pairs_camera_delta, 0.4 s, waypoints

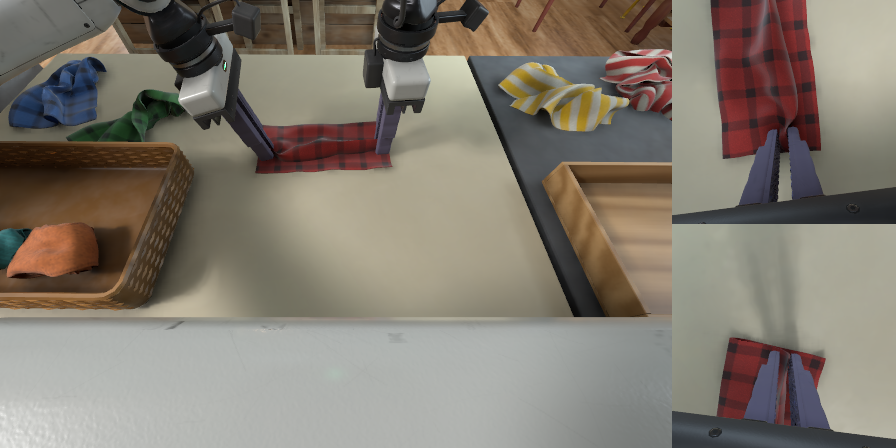R 84 -148 487, 0 46 89, 8 89 -45, 12. L -128 -135 481, 25 42 87, 9 89 -45, 11. Base. Head 0 60. Camera 1146, 0 -50 -87

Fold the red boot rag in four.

R: position x=+0 y=+0 z=+0 rotation rx=+0.0 ry=+0.0 rz=+0.0 grip=-12 | L: rotation rx=+0.1 ry=+0.0 rz=+0.0 grip=-6 | base forward=+0 left=+0 turn_left=+0.0
